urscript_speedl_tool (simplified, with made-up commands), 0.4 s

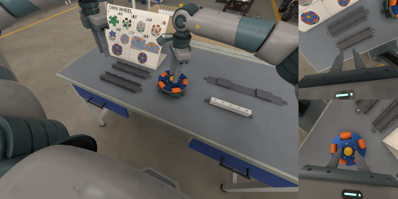R 122 421 462, 0 100 0, -14 0 99, 50. L -217 338 544, 0 100 0, 71 0 -70, 35. Base. Camera 522, 0 80 60, 100 0 0

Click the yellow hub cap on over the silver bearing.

right: speedl(in_tool([-0.027, -0.040, -0.089, 0.00, 0.00, 0.00]), a=5)
right: rq_move(155)
left: speedl(in_tool([0.000, 0.000, 0.000, 0.00, 0.00, 0.00]), a=5)
left: rq_move(186)
set_base([0.000, 0.000, 0.000])
